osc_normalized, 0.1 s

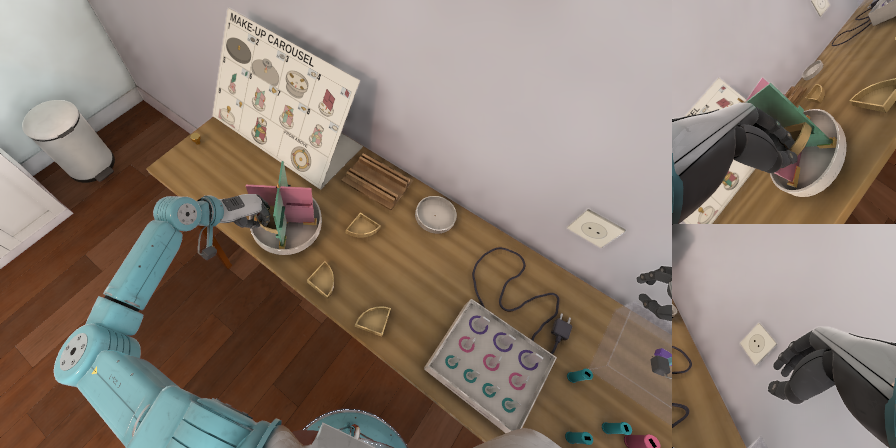R 600 -353 210, 48 13 -87, 84 22 50, 18, tips 15 30 124, 24 63 126, 6 63 126. L 476 461 111, 19 -9 -98, -83 52 -21, 0, tips 16 -39 124, 24 -55 125, 6 -53 125. Base. Camera 139 121 923, 44 18 -88, 39 -92 1

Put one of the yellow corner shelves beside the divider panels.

[0.000, 0.000, 0.000, 0.000, 0.000, 0.000, 0.62, 0.000, 0.000, 0.000, 0.000, 0.000, 0.000, 0.000, 0.000, 0.000, 0.000, 0.000, 0.000, 0.000, 0.000, 0.000, 1.00, -0.005, -0.005, -0.006, 0.000, 0.000, 0.000, 0.000, 0.000, 0.000, 0.000, 0.000, 0.000]
